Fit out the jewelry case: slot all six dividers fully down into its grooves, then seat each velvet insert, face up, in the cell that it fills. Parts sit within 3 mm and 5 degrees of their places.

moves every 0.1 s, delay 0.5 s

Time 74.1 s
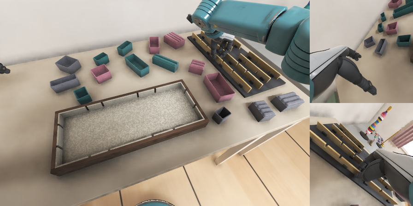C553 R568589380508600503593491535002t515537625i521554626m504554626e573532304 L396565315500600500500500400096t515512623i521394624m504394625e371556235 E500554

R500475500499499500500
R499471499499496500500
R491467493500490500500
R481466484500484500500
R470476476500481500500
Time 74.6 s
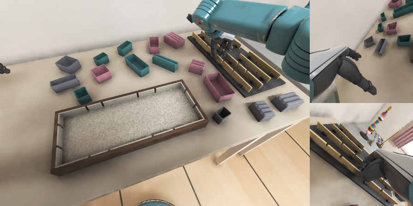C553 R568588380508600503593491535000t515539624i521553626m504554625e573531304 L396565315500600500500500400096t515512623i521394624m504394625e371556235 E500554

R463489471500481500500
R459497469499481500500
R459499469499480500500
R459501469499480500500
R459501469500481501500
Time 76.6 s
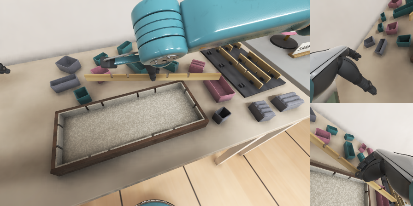C553 R500569328500600509499491600000t516539624i523553625m505554625e573513301 L396565315500600500500500400096t515512623i521394624m504394625e371556235 E500554

R498505498
hold
hold
hold
hold
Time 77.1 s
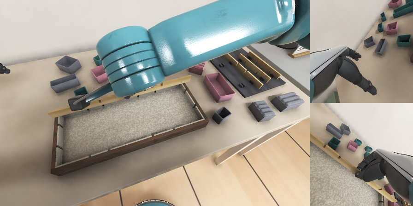C553 R483574315498600508469491595000t516539624i523553625m505554625e563515303 L396565315500600500500500400096t515512623i521394624m504394625e371556235 E500554

R500499501
hold
hold
hold
R501503501500500501500
R501507501500501502500
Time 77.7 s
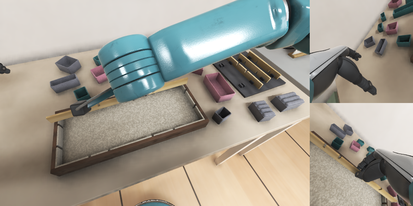C553 R482575314497600508467492594000t516539624i523553625m505554625e563516303 L396565315500600500500500400096t515512623i521394624m504394625e371556235 E500554

R500509501499502503500
R500508501499502503500
R500507501t504519493i497487494
R500507500500501501500
R500505500500502500500
R500503500500503500500
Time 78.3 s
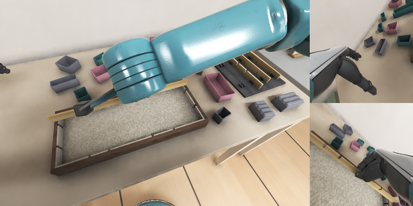C553 R482576315495600507468491594000t516539624i523553625m505554625e564517303 L396565315500600500500500400096t515512623i521394624m504394625e371556235 E500554

R500501500500503500500t503519492m500495498
R500501500500502500500
R501503500500500499500
R501505500501498497500
R500506500501498496500
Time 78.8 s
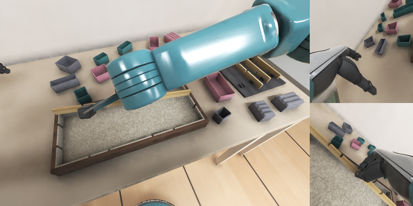C553 R482580315493600507472491596000t516539624i520553625m505553625e564520303 L396565315500600500500500400096t515512623i521394624m504394625e371556235 E500554

R500505500501499497500
R500503499
R500501499500499499500
R500500499
R500500499
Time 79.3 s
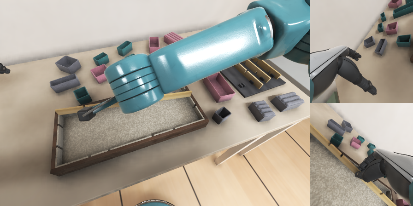C553 R483581315495600508473491596000t516539624i520553625m505553625e562520304 L396565315500600500500500400096t515512623i521394624m504394625e371556235 E500554

R500501499t502519493
R499501500
hold
hold
hold
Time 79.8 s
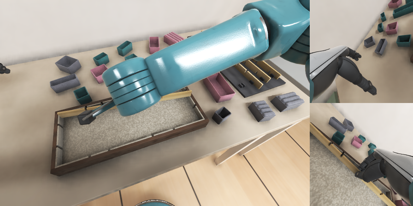C553 R483583315498600508471492595000t516539624i520554625m505553625e561520304 L396565315500600500500500400096t515512623i521394624m504394625e371556235 E500554

R500495500
R500489500
R500486500
R500487500t501519492
R500490500
R500493500
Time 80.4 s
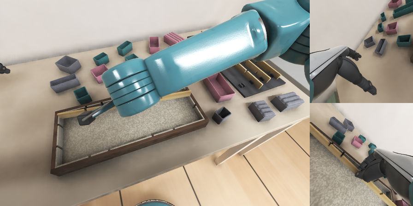C553 R482583315498600508471492595000t516539624i520553625m505553625e561521304 L396565315500600500500500400096t515512623i521394624m504394625e371556235 E500554

R500496500
hold
hold
hold
R500502500500497502500
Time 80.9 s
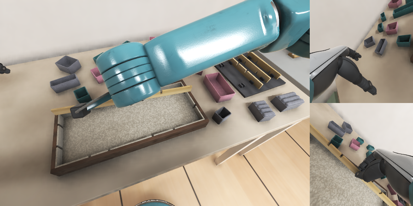C553 R482577314498600508471492595000t516539624i520553625m505553625e561517303 L396565315500600500500500400096t515512623i521394624m504394625e371556235 E500554

R500504499499494503500
R501504499499493503500
R500504499499494503500
R500506499499496502500
R500507500
R500505500500499501500
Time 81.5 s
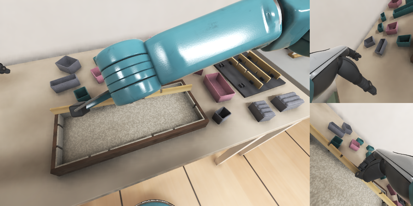C553 R482576314497600508469491595000t516539624i520553625m505553625e562517303 L396565315500600500500500400096t515512623i521394624m504394625e371556235 E500554

R500502500500498500500
R500501500500497500500
R500501501500497500500
R501503500501500499500e499498500
R501505500501502498500e492496499
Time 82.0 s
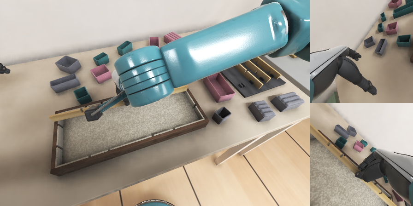C553 R482579314493600506461492592000t516539624i520553625m505553625e567520303 L396565315500600500500500400096t515512623i521394624m504394625e371556235 E500554

R500506500501502497500e492498500
R500505501501501496500
hold
R501501501500501499500
R501501501
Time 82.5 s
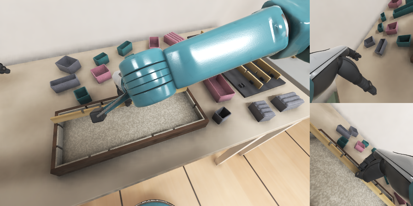C553 R482580314492600506459491591000t516539624i520554625m505553625e567520303 L396565315500600500500500400096t515512623i521394624m504394625e371556235 E500554

R500502502500501500500
R500502501t500518492
R500502500
hold
hold
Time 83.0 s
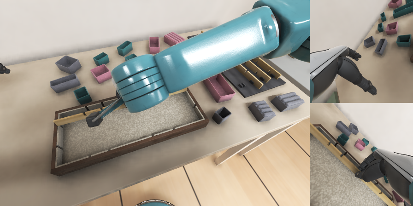C553 R482582314497600508460492591000t516539624i520553625m505553625e564520304 L396565315500600500500500400096t515512623i521394624m504394625e371556235 E500554

hold
R500505499
R500510499501500500500
R500512500
R501510500
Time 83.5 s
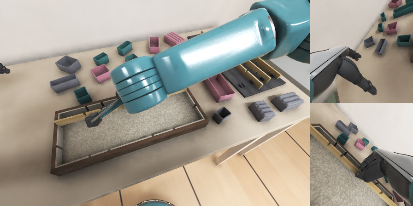C553 R482583314497600508461492592000t515539624i520553625m505553625e564520304 L396565315500600500500500400096t515512623i521394624m504394625e371556235 E500554

R501506500
hold
R500501500
hold
Rt500514495i500490496m500497498
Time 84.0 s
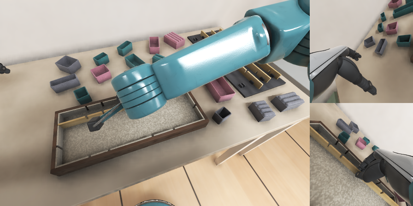C553 R482586314497600509461491592000t515539624i520553625m505553625e563522304 L396565315500600500500500400096t515512623i521394624m504394625e371556235 E500554

Rt500505499i500497499m500499500
R500502500t500499500i500501500m500501500
Rt500499500i500501500m500501500
R500500500t500498500i500502500m500502500
R500494500t500498500i500502500m500502500
R500487500t500494500i500507500m500507500
R501479500500503500500t500491500i500510500m500511500
R504473502500506500500t500493500
R516471511500511500500i501505500
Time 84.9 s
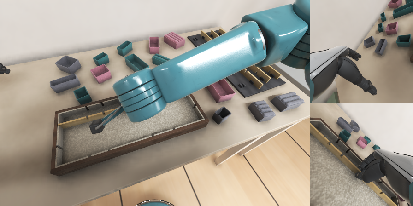C553 R482588314497600508461491592003t515537624i520555626m505554625e563523304 L396565315500600500500500400096t515512623i521394624m504394625e371556235 E500554

R530475522500517500500
R540485529500520500500
R543494532500520500500
R545500532500520500500
R545500532500520500500
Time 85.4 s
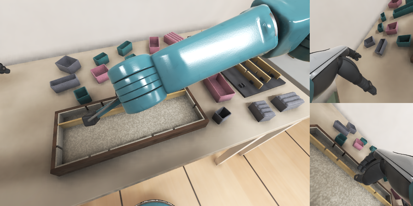C553 R483581314497600509464491593019t515530624i520563626m505563625e563518303 L396565315500600500500500400096t515512623i521394624m504394625e371556235 E500554

R545500532500521500500
R544500532500520499500
R544501532500520499500
R545501532500520500500
R545500533500520500500
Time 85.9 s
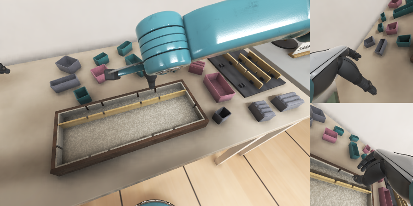C553 R503573329500600509498491600024t515528624i521566626m505567625e576515301 L396565315500600500500500400096t515512623i521394624m504394625e371556235 E500554

R544499533501520500500
R544500532501520499500
R545500532500520499500
R545500532500520500500
R544500532501520500500
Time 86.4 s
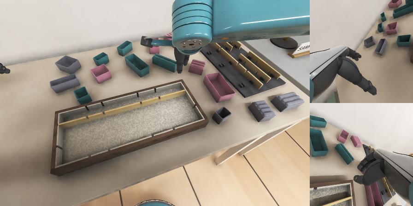C553 R527573346503600508534492594024t515527624i521566626m505567625e587516299 L396565315500600500500500400096t515512623i521394624m504394625e371556235 E500554

R544500533501520500500
R544500533501520499500
R544502533501520499500
R542505531501519500500
R532510524501516500500
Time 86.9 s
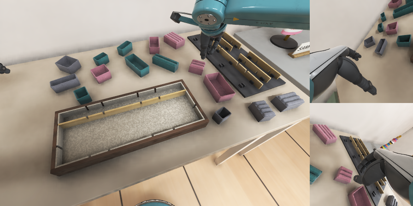C553 R548573362505600506563492577024t515527624i521566626m505567625e590519298 L396565315500600500500500400096t515512623i521394624m504394625e371556235 E500554

R520515515501512499500
R508512508501507499500
hold
hold
hold
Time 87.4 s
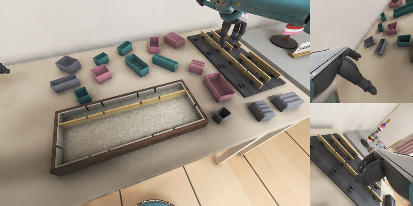C553 R572573379507600504587492549024t515527624i521566626m505567625e582523302 L396565315500600500500500400096t515512623i521394624m504394625e371556235 E500554

R499514500t500503500i500496500m499497500
R499528500500499500500t500505500i500494500m499495500
R499528500i500494500m500495500
R500518500t500504500i500494500m500494500
R500509500t500504500i500494500m500494500
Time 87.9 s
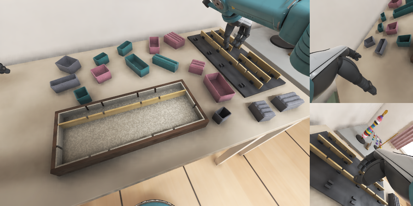C553 R580578384508600503593492535024t515527624i521566626m505567625e575528304 L396565315500600500500500400096t515512623i521394624m504394625e371556235 E500554

Ri500494500m500494500
Rt500504500i500493499m500494499
Rt500504500i500494499m500494499
Rt500502500i500497500
Rt501507498i500496498m500499499
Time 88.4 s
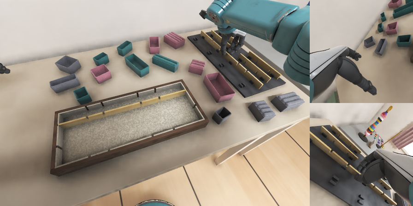C553 R579588384508600503593491536013t515532624i521560626m504561626e575533304 L396565315500600500500500400096t515512623i521394624m504394625e371556235 E500554

Rt501514495i499491496m501498498
R500499500t502520492i499488494m501495497
R500492500t502518493
R500483500t502518493i499487494m500493497
R500475500500501500500
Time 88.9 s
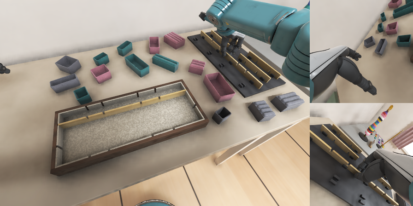C553 R579589384508600503593491536002t515535625i521553626m504553625e574534304 L396565315500600500500500400096t515512623i521394624m504394625e371556235 E500554

R499470498500504500500
R493465489500510500500
R486465478500516500500
R476476468500519500500
R469491461499520500500
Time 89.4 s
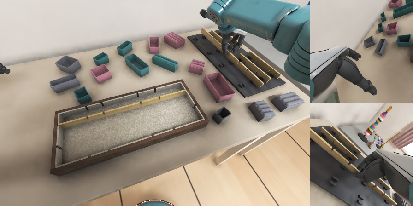C553 R579586384508600503593491536000t516538624i522552625m505553625e575532304 L396565315500600500500500400096t515512623i521394624m504394625e371556235 E500554

R466499458499520500500e496489499
R465500457499520500500e492484498
R464500457499520500500e488482497
R463501457499520500500e483480497
R464501458499520500500e481478495
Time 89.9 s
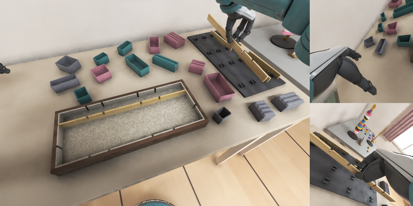C553 R574569376508600503598491516000t516538624i523552625m504553625e573523303 L396565315500600500500500400096t515512623i521394624m504394625e371556235 E500554

R463500459499519500500e478480495
R462500460499519501500e477484496
R461500460499519501500e478489497
R460501461499519501500e479494497 Le500500500
R458501463499519500500e478498498
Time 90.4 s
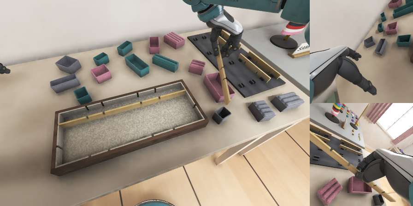C553 R557569356509600500598491484000t516538624i523552625m504553625e569515302 L396565315500600500500500400096t515512623i521394624m504394625e371556235 E500554

R457501464499519500500
R457500465499519501500
R456501466499519501500e484510501
R455501467499518501500e485518504
R454501468499518500500e484523504
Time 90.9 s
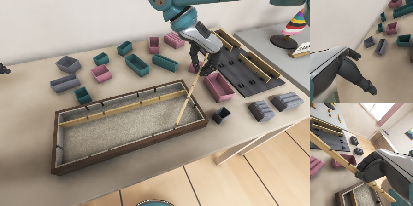C553 R535569333508600497586492449000t516538624i523552625m504553625e559507300 L396565315500600500500500400096t515512623i521394624m504394625e371556235 E500554

R454501468499518500500e484525503
R454503469499518501500e482525502
R456506472499518501500t503518493i497487495e481523500
R466512479500515501500e486521500
R477517487500511501500
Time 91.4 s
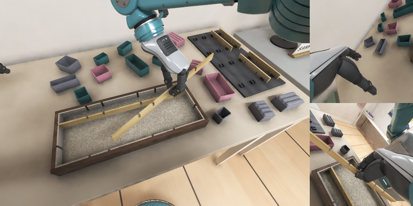C553 R513569315506600495564492424000t516538624i523552625m504553625e549510300 L396565315500600500500500400096t515512623i521394624m504394625e371555235 E500554

R489513495500506501500
R496505499
hold
hold
R500503499500501499500
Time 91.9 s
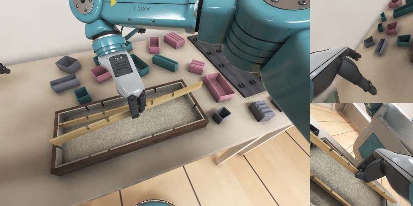C553 R490572300504600493538492408000t516538624i522552626m504553625e540522300 L396565315500600500500500400096t515512623i521394624m504394625e371555235 E500554

R500506498501501497500
R500507497501501496500
R500507497501501497500
R501508499501501498500
R501508500e501508501
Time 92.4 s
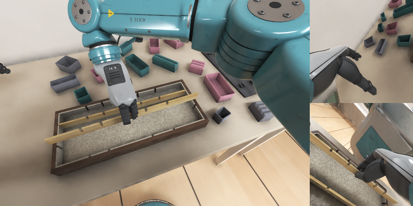C553 R487575299503600492533492406000t516538624i522552626m504553625e539525300 L396565315500600500500500400096t515512623i521394624m504394625e371556235 E500554

R500505500500501500500e502510502
R500502500500502500500e503509502
R500501500500503500500
R500501500500503500500
R499503500500500501500
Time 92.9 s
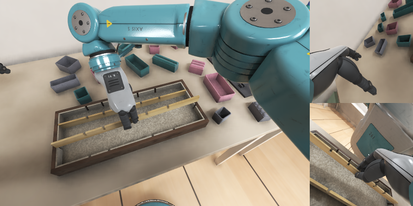C553 R488579298508600494531492405000t516538624i522552626m504553625e537526300 L396565315500600500500500400096t515512623i521394624m504394625e371556235 E500554

R499505500499498503500
R499506500499498504500 L500500500
R500505500499499503500
R500503500499499502500
R500501501
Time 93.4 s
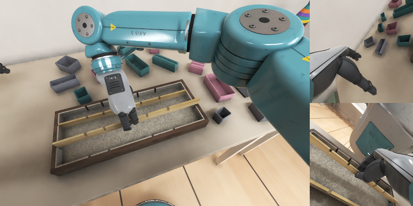C553 R488580298508600494527492404000t516537624i522551626m504553625e539529301 L396565315500600500500500400096t515512623i521394624m504394625e371555235 E500554

hold
R500501501500499500500
hold
R501501500500500500500
hold
